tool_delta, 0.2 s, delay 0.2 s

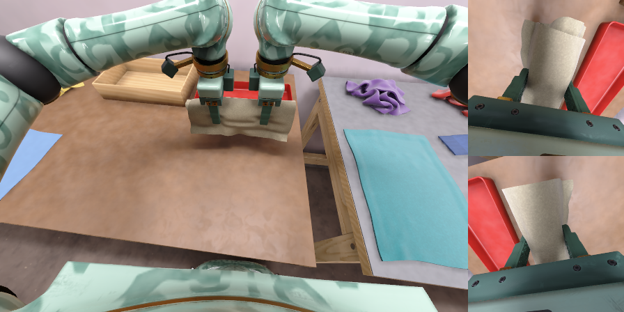R 80 314 342, 2 100 7, -9 7 -99, 53. L -44 316 350, 1 100 9, 8 -9 99, 58. Base. Camera 446, 0 84 54, 100 0 0

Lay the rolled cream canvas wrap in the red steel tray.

R499503540500500500498 L499495538500500501497 B500500500
